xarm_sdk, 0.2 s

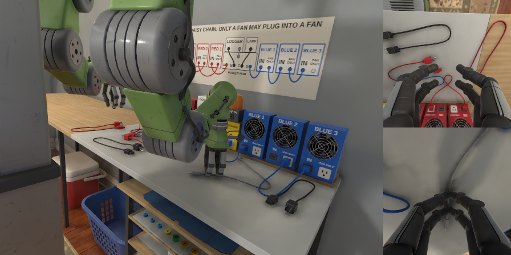R 409 -94 19, 0 -1 -100, -67 -74 1, 0, tips 19 -2 147, 18 9 148, -18 7 148, -18 -4 147. L 370 454 155, 8 0 -100, 0 100 0, 34, tips 18 25 147, 18 -25 147, -18 -25 147, -18 25 147. Base. Camera -169 -461 344, 75 62 -26, 65 -75 9
right.set_servo_cartesian([409.2, -94.3, 19.4, 179.6, -0.6, -41.8])
right.set_gripper_position(0)
right.move_thumb(18.8, -1.9, 147.4)
right.move_index(18.4, 8.5, 148.0)
right.move_middle(-18.4, 6.8, 147.7)
right.move_ring(-18.4, -4.5, 147.4)
left.set_servo_cartesian([369.8, 454.3, 155.4, 179.7, 4.9, -180.0])
left.set_gripper_position(228)
left.move_thumb(18.4, 24.7, 146.5)
left.move_index(18.4, -25.1, 146.7)
left.move_middle(-18.4, -25.4, 147.0)
left.move_ring(-18.4, 25.3, 146.9)
base.move(0.0, 0.0, 0.0)

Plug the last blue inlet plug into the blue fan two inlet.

right.set_servo_cartesian([390.9, -60.4, 19.5, 179.8, -0.2, -52.8])
right.move_thumb(18.6, 13.3, 138.9)
right.move_index(18.4, -14.2, 136.2)
right.move_middle(-18.4, -14.5, 136.5)
right.move_ring(-18.4, 16.7, 135.5)
left.set_servo_cartesian([369.9, 454.2, 155.5, 179.7, 4.9, -180.0])
left.move_thumb(18.4, 25.1, 147.1)
left.move_index(18.4, -25.0, 147.0)
left.move_middle(-18.4, -25.9, 147.0)
left.move_ring(-18.4, 25.6, 146.9)
